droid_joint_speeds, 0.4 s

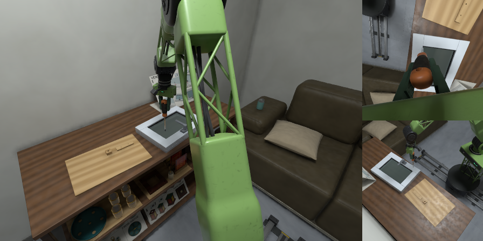R joints 9 30 100 3 52 -146, 810 -110 252, -2 5 -100, 71 71 2, 31. Torso joints 598. Camera 20 158 738, 75 -35 -56, -42 -91 0

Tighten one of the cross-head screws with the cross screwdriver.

[0.24, 0.11, -0.16, -0.11, 0.01, -0.64, 0.99, 0.000]
